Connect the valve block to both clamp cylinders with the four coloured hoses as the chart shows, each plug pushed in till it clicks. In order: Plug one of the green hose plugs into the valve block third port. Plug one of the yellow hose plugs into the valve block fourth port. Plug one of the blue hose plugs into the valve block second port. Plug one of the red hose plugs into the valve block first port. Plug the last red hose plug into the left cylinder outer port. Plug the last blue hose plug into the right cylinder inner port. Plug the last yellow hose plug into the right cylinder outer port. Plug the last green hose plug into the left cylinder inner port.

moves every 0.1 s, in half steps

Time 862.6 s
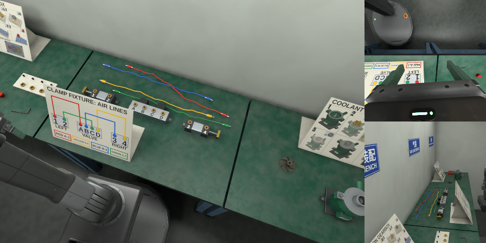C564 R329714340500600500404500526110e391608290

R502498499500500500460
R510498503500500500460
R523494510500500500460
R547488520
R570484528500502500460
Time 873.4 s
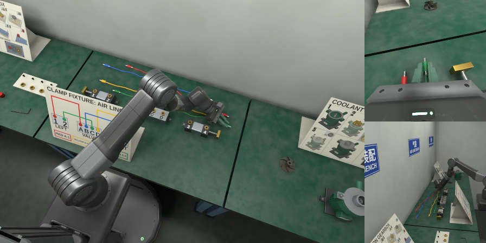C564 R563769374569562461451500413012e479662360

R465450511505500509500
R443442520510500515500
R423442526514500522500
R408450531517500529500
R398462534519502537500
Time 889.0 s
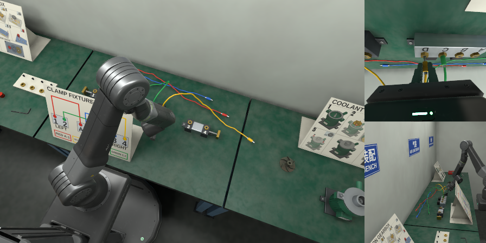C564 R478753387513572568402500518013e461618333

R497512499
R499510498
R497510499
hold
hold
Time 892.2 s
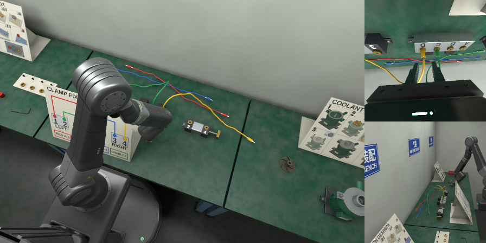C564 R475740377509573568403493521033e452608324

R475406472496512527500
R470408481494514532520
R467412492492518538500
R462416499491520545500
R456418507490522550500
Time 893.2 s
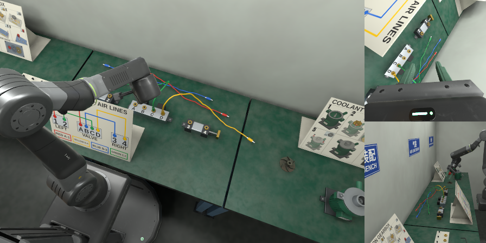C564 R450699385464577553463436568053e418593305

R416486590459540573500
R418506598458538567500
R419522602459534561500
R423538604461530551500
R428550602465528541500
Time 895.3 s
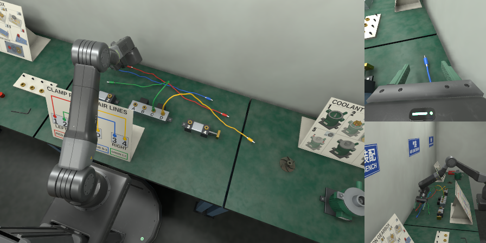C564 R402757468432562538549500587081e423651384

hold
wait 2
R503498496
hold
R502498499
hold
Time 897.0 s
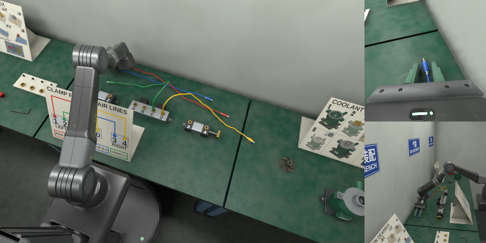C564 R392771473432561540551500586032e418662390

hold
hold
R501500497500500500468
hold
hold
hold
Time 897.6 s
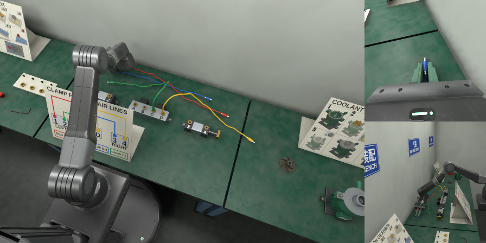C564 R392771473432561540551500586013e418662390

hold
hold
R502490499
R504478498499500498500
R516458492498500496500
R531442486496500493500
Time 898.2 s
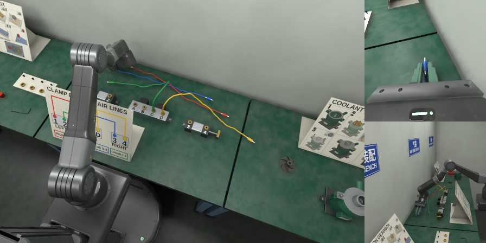C564 R395765472433563540551500586013e418658388

R556436478494500488500
R575438471492500484500
R592446464488500481500
R603458461486500476500
R608472461484500472500
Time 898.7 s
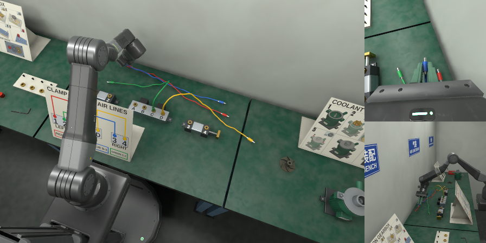C564 R418751464446577533552500586013e424643379

R611484459483500471500
R612488456482500469500
R611488454480500465500
R607482450479498463500
R597474444478498462500
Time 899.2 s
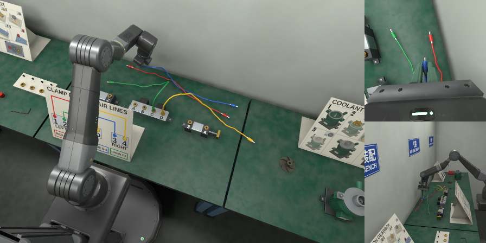C564 R445747452469593519551500586013e429637374

R582458436477500460500
R564442427477500460500
R541432418477500460500
R524428411476500461500
R507434404476500463500
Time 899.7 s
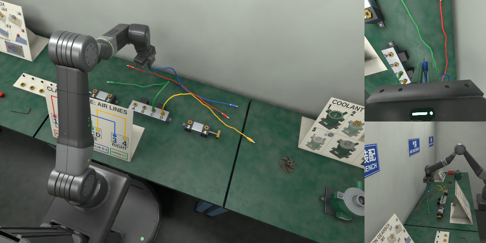C564 R461732432505600498551499586013e424623363

R495448397478500462500
R480470391479500463500
R473492390478500466500
R472522402478500466500
R476550418479500468500
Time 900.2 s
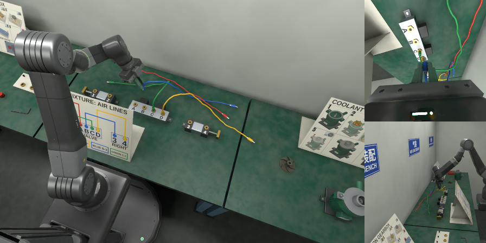C564 R456728402539589478551499586013e413612352

R483576444484500472500
R489588465486500478500
R494584483490500485500
R499568494495500489500
R501544497
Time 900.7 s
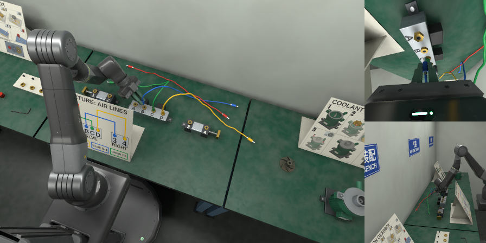C564 R454749396553579469551500586013e408625367

R501522497
R501508497500500500500
hold
hold
hold
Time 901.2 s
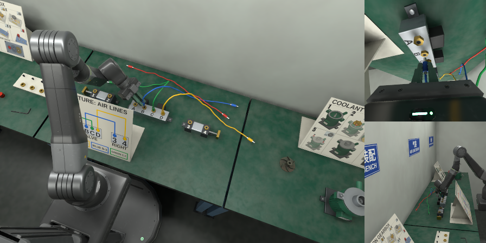C564 R454751396553579469551500586013e408627369

R501504497
R502510495
R502514495
R501512497
R500512500
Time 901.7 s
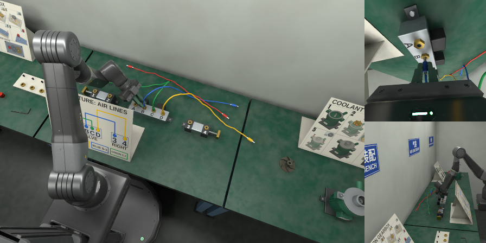C564 R454754395553578469551500586013e409629370

R500512500
R499508498501498502500
R499504498
R499504498501500502500
hold
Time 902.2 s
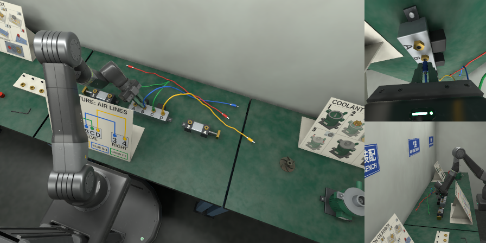C564 R454755396554578469550500587013e409630371

hold
hold
R499508498
R501516497
R501522497
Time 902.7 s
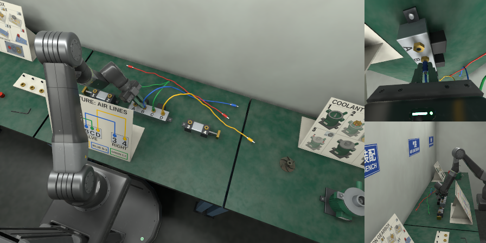C564 R454756396554578469550500587013e409630372

R501526497
hold
hold
R501510497
R501504497
R501500497
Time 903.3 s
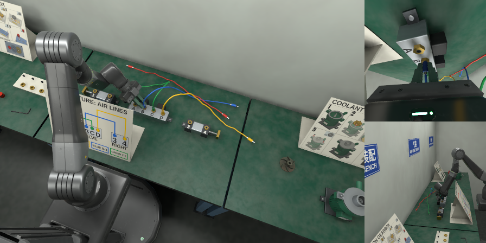C564 R454757396554578469550500587013e409631373

R501496497
hold
hold
R501496497500500500519
hold
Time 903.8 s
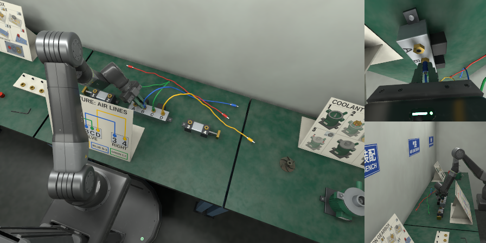C564 R454757396553579469550500587013e409631372

hold
hold
hold
hold
R497496499
R492488502
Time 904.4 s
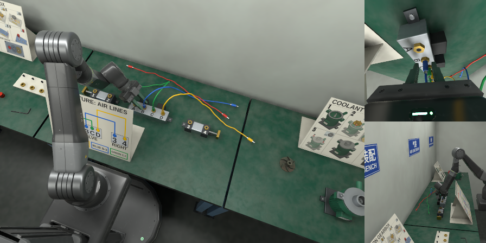C564 R454756396553579469550500587032e409630372

R488474506
R482458509498498501500
R485436510495492503500
R494414510488484506500
R512400505479472511500
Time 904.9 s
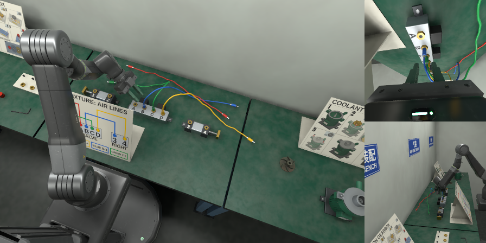C564 R451742398553579469544506590032e406622364

R538396501470460515500
R564400499463452519520
R586408497455446523500
R599424497452440525500
R610442496450438525500
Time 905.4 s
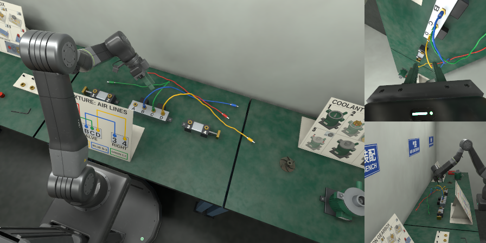C564 R469717399553577466495543590036e415613352

R616456495448436526500
R619470496449436528500
R621484495449436528500
R623498496449436528500
R622510496449438528500
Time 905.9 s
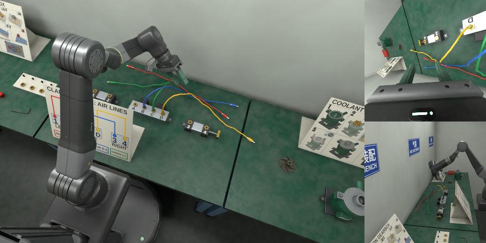C564 R506710398554574461433566533052e431617354

R622524496448438531500
R620538497448438531500
R615552497450440530500
R606566497451442532500
R597580497453444531500
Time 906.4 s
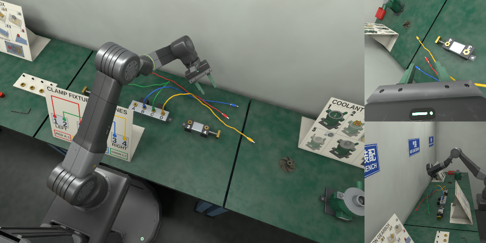C564 R534721397554572456416544468052e451634362

R584596498456448529528
R569608499462452526500
R551610499468458521500
R531604500474468515500
R516584501481478512500
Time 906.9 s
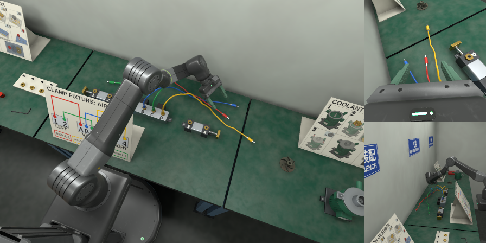C564 R552749396555569454431507428080e466658369

R507558501488486508500
R502530499496492505500
R497512499
R497500499
hold
hold
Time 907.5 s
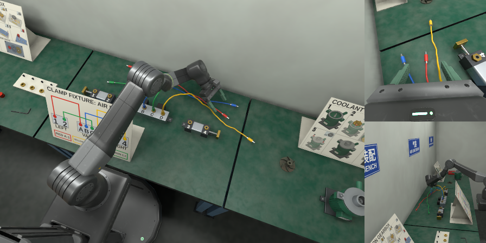C564 R554758396556569454436500423080e468665370

hold
hold
R496498500
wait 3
R504506491499502498460
R515518481499502498460
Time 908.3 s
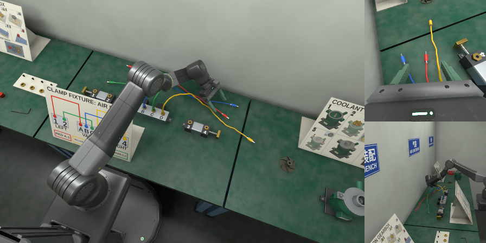C564 R553758396556569454436500423080e468665370

R529532469500504500460
R537542463500506500500
R532542470500506500472
R519538479
R506524490
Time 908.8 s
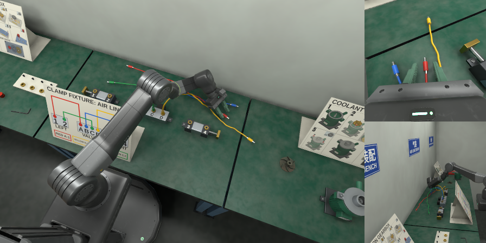C564 R562768389553569451433500426040e475675368

R500512496
R499504498
hold
R497498499500500500468
hold
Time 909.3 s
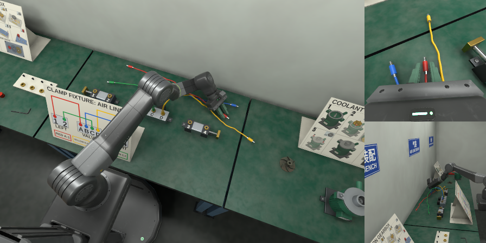C564 R562771388554569451433500426013e475676368

hold
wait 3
R497488499
R496474500
R488452506500498504500
R478432514499496512500
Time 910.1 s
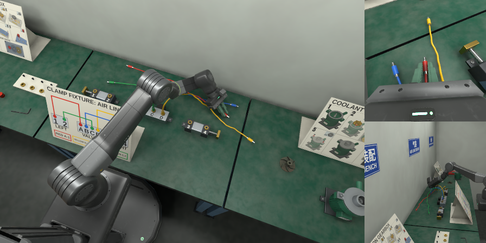C564 R561766389553570452433499425012e474672368

R464414523498494519500
R451404532500490527500
R439402538502486535500
R431406540506482542500
R422414544509478545500
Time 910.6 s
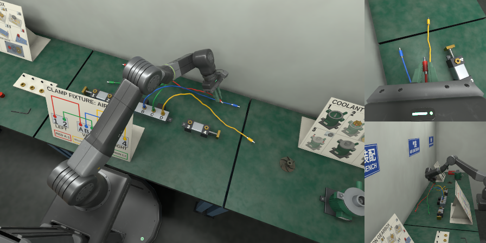C564 R548741398537583458445483418012e465653366

R415420545514474545500
R407432547516470544500
R401444548517466543500
R395458549516464537500
R390468549515462530500
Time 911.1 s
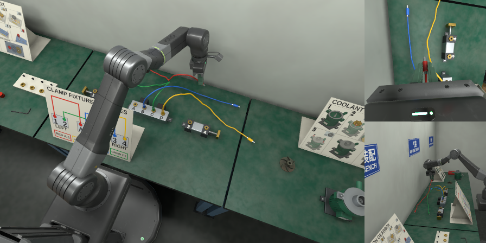C564 R526725410513596476476480405012e455637362

R387478551512462523500
R385484547509462518500
R382488542504460516500
R382488533497458515500
R380496521490460516500
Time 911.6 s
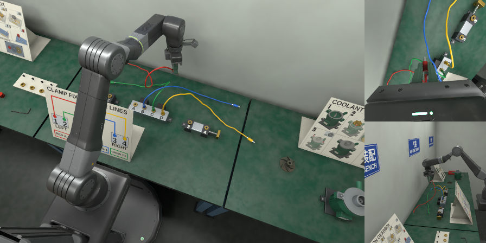C564 R494721423501599486516486402012e440628363

R378502506487460518500
R379508492480462523500
R383512477476464528500
R392520461474466533500
R404528443474468538500
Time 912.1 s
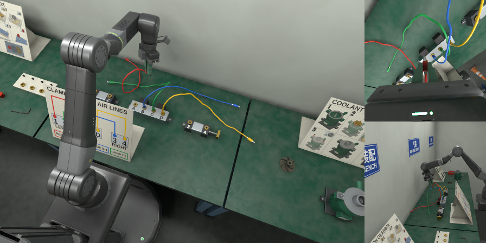C564 R462723422489594468554479419012e429628367

R421542428476472541500
R438554422480476544500
R455568429483480542500
R470578441487484536500
R484576459493488526500
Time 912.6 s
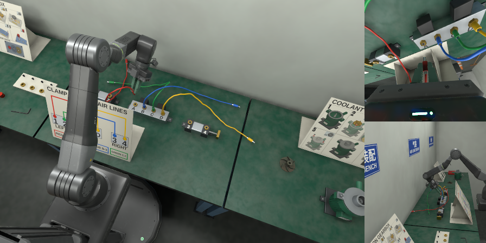C564 R444737404466577446578491438012e430635373

R493564477498492519500
R497542490
R498524496
R499510498501500502500
hold
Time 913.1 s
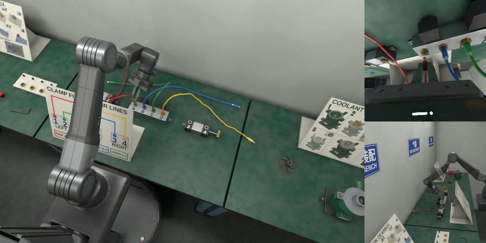C564 R442751400460572443582500442012e432642377

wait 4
R501498497
hold
hold
hold
R499506498
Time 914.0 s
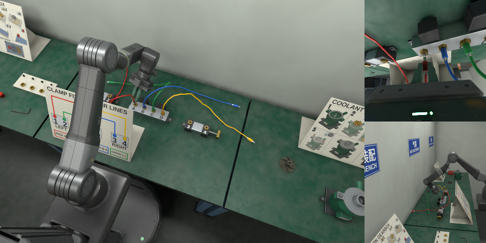C564 R442750400460572443582500442012e432642377

R497514499
R497516499502500499500
R499512498
R498512496
R499512498
